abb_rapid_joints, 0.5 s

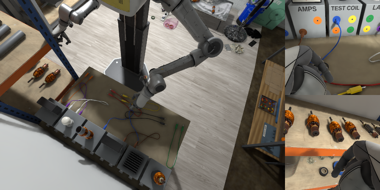R joints -34 11 -12 134 -12 -64 49, 327 -328 847, 12 17 -98, 82 -57 0, 13, tips 16 30 122, 18 72 124, 7 47 80, -11 44 71. L joints -6 64 -38 118 27 -30 78, 454 322 848, -2 -55 -84, -98 -17 13, 13, tips 16 -30 122, 18 -72 124, 7 -47 80, -11 -43 71. Torso joints 841. Base. Camera 739 484 1720, -38 -13 -92, -49 87 8
T_ROB_R: MoveAbsJ [-34.1,11.3,-11.7,133.9,-12.4,-64.5,48.8], vmax, fine, tool0;
T_ROB_R: g_MoveTo 13.5;
T_ROB_R: Set_thumb [16.3,29.9,121.8];
T_ROB_R: Set_index [18.1,71.8,123.9];
T_ROB_R: Set_middle [6.7,47.2,80.1];
T_ROB_R: Set_ring [-10.7,43.9,71.1];
T_ROB_L: MoveAbsJ [-5.7,64.2,-37.9,118.1,26.9,-29.8,77.5], vmax, fine, tool0;
T_ROB_L: g_MoveTo 13.4;
T_ROB_L: Set_thumb [16.3,-30.0,122.2];
T_ROB_L: Set_index [17.7,-72.0,123.7];
T_ROB_L: Set_middle [6.6,-47.1,80.0];
T_ROB_L: Set_ring [-10.8,-43.3,71.3];
Set_torso [841.0];
Set_base [0.0,0.0,0.0];

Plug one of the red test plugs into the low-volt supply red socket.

T_ROB_R: MoveAbsJ [-34.1,11.3,-11.7,134.1,-12.4,-64.7,48.8], vmax, fine, tool0;
T_ROB_R: g_MoveTo 13.7;
T_ROB_R: Set_thumb [16.5,29.3,121.8];
T_ROB_R: Set_index [18.1,71.6,123.9];
T_ROB_R: Set_middle [6.9,47.4,79.4];
T_ROB_R: Set_ring [-10.7,44.0,70.3];
T_ROB_L: MoveAbsJ [4.9,60.5,-46.2,119.9,29.2,-37.4,75.3], vmax, fine, tool0;
T_ROB_L: g_MoveTo 13.2;
T_ROB_L: Set_thumb [16.0,-30.2,122.2];
T_ROB_L: Set_index [17.6,-71.5,123.7];
T_ROB_L: Set_middle [6.6,-46.5,80.4];
T_ROB_L: Set_ring [-10.8,-43.6,71.7];
Set_torso [839.9];
